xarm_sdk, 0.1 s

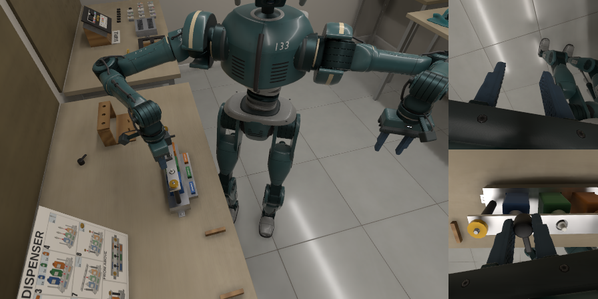R 392 -258 1008, -1 0 -100, -74 -68 1, 23. L 260 408 1110, -1 0 -100, -1 -100 0, 46. Base. Camera 876 94 1687, -64 -18 -74, -25 97 -2
right.set_servo_cartesian([392.1, -257.9, 1008.1, 179.5, 0.2, -47.3])
right.set_gripper_position(176)
left.set_servo_cartesian([260.4, 408.3, 1110.2, 179.8, 0.3, -0.3])
left.set_gripper_position(352)
base.move(0.0, 0.0, 0.0)

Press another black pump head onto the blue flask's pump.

right.set_servo_cartesian([391.7, -256.7, 1007.0, 179.5, 0.1, -47.7])
right.set_gripper_position(115)
left.set_servo_cartesian([260.5, 408.1, 1110.3, 179.8, 0.3, -0.3])
